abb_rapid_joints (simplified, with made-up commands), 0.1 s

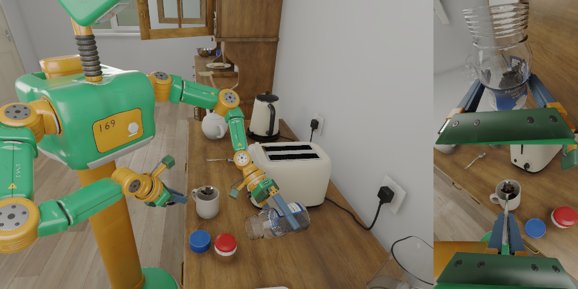R joints 62 31 -95 121 -119 42 15, 249 88 911, -5 70 -72, 97 -15 -21, 10. L joints 68 52 -111 85 -32 -22 -156, 537 208 889, 84 -24 -48, -42 26 -87, 73. Torso joints 835. Camera 692 -283 1419, -56 67 -49, 77 64 1
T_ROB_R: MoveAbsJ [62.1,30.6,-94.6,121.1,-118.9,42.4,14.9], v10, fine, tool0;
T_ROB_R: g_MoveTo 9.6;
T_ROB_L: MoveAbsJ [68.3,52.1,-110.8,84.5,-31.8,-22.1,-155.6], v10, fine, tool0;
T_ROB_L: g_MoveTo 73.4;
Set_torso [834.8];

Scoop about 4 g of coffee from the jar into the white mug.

T_ROB_R: MoveAbsJ [65.1,26.8,-92.5,115.5,-104.4,46.3,16.4], v300, fine, tool0;
T_ROB_R: g_MoveTo 0.2;
T_ROB_L: MoveAbsJ [68.7,52.3,-111.0,85.0,-31.5,-22.2,-155.9], v20, fine, tool0;
T_ROB_L: g_MoveTo 63.7;
